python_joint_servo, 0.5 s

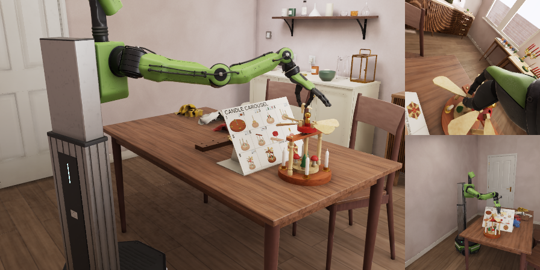R joints 68 46 36 -81 34, 562 -667 291, 1 9 -100, 30 -95 -8, 55, tips 25 35 124, 22 58 125, 4 153 102, -18 144 98. Torso joints 698. Base. Camera -974 -1356 672, 74 60 -30, 62 -78 -2
arm.servo_j([1.182, 0.795, 0.625, -1.417, 0.594])
arm.gripper.move(0.055)
arm.move_thumb(0.025, 0.035, 0.124)
arm.move_index(0.022, 0.058, 0.125)
arm.move_middle(0.004, 0.153, 0.102)
arm.move_ring(-0.018, 0.144, 0.098)
torso.move(0.698)
base.move(0.000, 0.000, 0.000)

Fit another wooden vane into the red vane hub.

arm.servo_j([1.230, 0.864, 0.421, -1.256, 0.522])
arm.gripper.move(0.041)
arm.move_thumb(0.025, 0.044, 0.122)
arm.move_index(0.021, 0.049, 0.122)
arm.move_middle(0.004, 0.154, 0.101)
arm.move_ring(-0.018, 0.145, 0.098)
